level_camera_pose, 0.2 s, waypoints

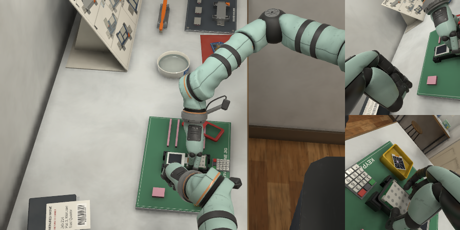R 74 1153 860, 0 100 0, -11 0 -99, 24, tips 14 14 91, 14 64 91, 5 37 60. L 17 1042 706, -13 98 16, 59 21 -78, 0, tips 18 -37 68, 15 -38 104, 5 -37 63. Base. Camera 1185, 1 75 66, 100 -1 0
R519788465500600500489500401024t500500500i500500500m500500500 L504761427487598516559521422000t500500500i500500500m500500500 B500500500

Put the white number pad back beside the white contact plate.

R519786465500600500490500401025i499501500m500500501 L504760427487598517559521422000i500498500m500501500
